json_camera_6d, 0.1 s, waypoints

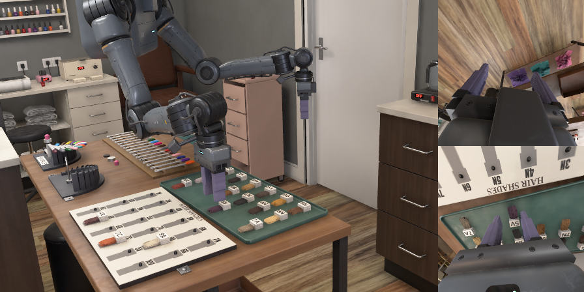R -11 112 1175, 7 95 30, -48 -23 85, 41. L 325 -128 1857, 7 95 30, -14 31 -94, 94. Base. Camera 511, -7 -95 -30
{"right": {"position": [-0.011, 0.112, 1.175], "rotation": [-0.876, 0.199, -0.440, -0.479, -0.232, 0.847], "gripper": 0.041}, "left": {"position": [0.325, -0.128, 1.857], "rotation": [0.988, -0.023, -0.152, -0.138, 0.307, -0.942], "gripper": 0.094}, "base": [0.000, 0.000, 0.000]}

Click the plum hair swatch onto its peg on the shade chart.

{"right": {"position": [0.014, 0.113, 1.192], "rotation": [-0.875, 0.203, -0.439, -0.479, -0.232, 0.847], "gripper": 0.041}, "left": {"position": [0.325, -0.129, 1.857], "rotation": [0.988, -0.023, -0.152, -0.138, 0.306, -0.942], "gripper": 0.094}, "base": [0.000, 0.000, 0.000]}
